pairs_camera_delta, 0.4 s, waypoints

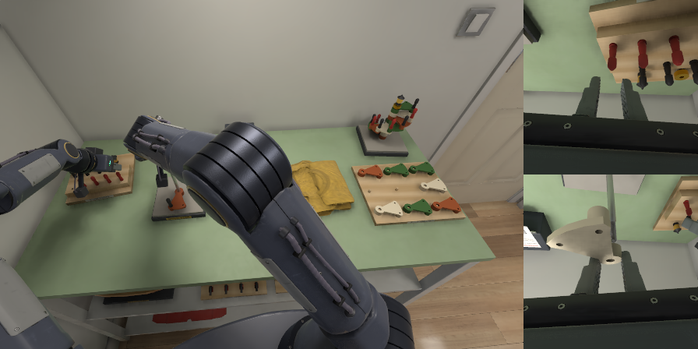R -274 -67 719, -22 2 98, -94 26 -22, 25. L -492 -24 840, 2 9 100, -100 -3 2, 26. Base. Head -15 49. Camera 728, 0 -65 -76

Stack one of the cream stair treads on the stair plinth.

R: position x=-6 y=+71 z=+82 rotation rx=-0.3 ry=-0.4 rz=-0.4 grip=-8 | L: position x=+0 y=+0 z=+0 | base forward=+0 left=+0 turn_left=+0.0
